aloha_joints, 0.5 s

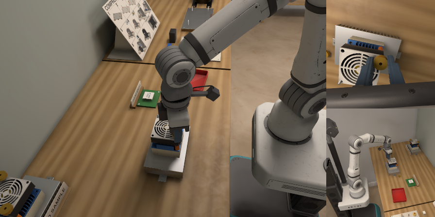R joints -36 9 110 0 61 -165, 419 256 147, 0 0 -100, -36 93 0, 23. Torso joints 360. Camera 324 642 650, 22 -67 -71, -96 -26 -6
[-0.621, 0.160, 1.922, -0.002, 1.065, -2.885, 0.21, 0.360]

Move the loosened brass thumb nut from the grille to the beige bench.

[-0.621, 0.150, 1.895, -0.002, 1.103, -2.896, 0.14, 0.360]
